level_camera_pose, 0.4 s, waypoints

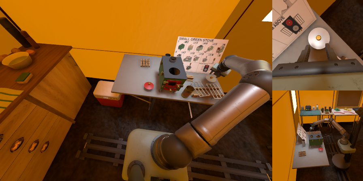R 677 582 567, 31 89 33, 68 3 -73, 45. Base. Camera 667, 0 82 57, 100 0 0
R669645392531589533568503427045 B500500500

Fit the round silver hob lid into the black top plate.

R672649393534587536573500432045
